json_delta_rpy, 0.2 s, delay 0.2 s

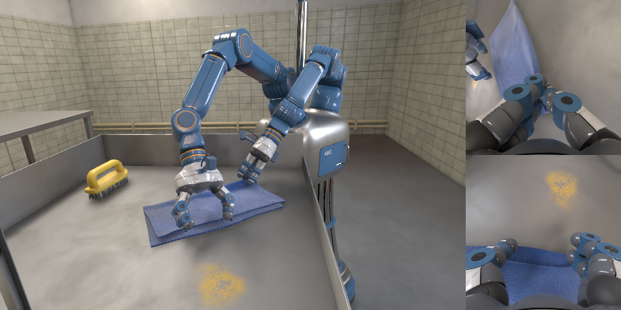R 362 -738 966, 62 -18 -77, -15 -98 11, 70, tips 0 -47 116, 15 46 117, -15 45 118. L 250 -531 967, -2 -71 -70, -70 51 -50, 0, tips 0 4 116, 17 -5 118, -20 -10 120. Camera 812 -989 1275, -77 56 -32, 60 80 -4

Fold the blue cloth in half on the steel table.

{"right": {"position": {"x": -0.9, "y": 0.3, "z": -5.4}, "grip": 0.62}}
